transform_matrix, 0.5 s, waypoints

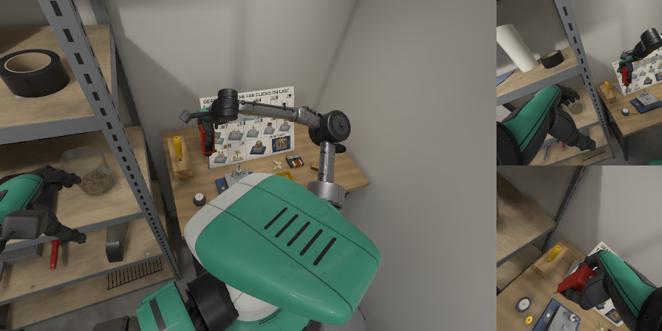R 483 -101 283, 0 4 -100, 99 -13 0, 35, tips 21 21 124, 20 72 126, 3 70 125, -13 67 121, -27 66 109. L 275 253 458, 14 -36 -92, -96 17 -21, 90, tips 15 6 124, 21 -99 125, 4 -100 125, -12 -100 122, -28 -100 105. Base. Camera -32 155 850, 47 -42 -77, -56 -82 11
right matrix: 0.128 0.992 0.004 0.483 0.991 -0.128 0.038 -0.101 0.038 -0.001 -0.999 0.283; gripper: 0.035; thumb: 0.021 0.021 0.124; index: 0.020 0.072 0.126; middle: 0.003 0.070 0.125; ring: -0.013 0.067 0.121; little: -0.027 0.066 0.109
left matrix: -0.235 -0.962 0.139 0.275 -0.916 0.172 -0.362 0.253 0.325 -0.212 -0.922 0.458; gripper: 0.090; thumb: 0.015 0.006 0.124; index: 0.021 -0.099 0.125; middle: 0.004 -0.100 0.125; ring: -0.012 -0.100 0.122; little: -0.028 -0.100 0.105
base: 0.000 0.000 0.000

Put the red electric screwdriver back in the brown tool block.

right matrix: 0.110 0.994 0.004 0.636 0.993 -0.110 0.040 -0.086 0.040 -0.001 -0.999 0.279; gripper: 0.020; thumb: 0.020 0.059 0.109; index: 0.020 0.049 0.119; middle: 0.004 0.059 0.121; ring: -0.012 0.062 0.120
left matrix: -0.235 -0.962 0.138 0.276 -0.916 0.172 -0.363 0.253 0.325 -0.212 -0.922 0.458; thumb: 0.015 0.005 0.124; middle: 0.004 -0.099 0.125
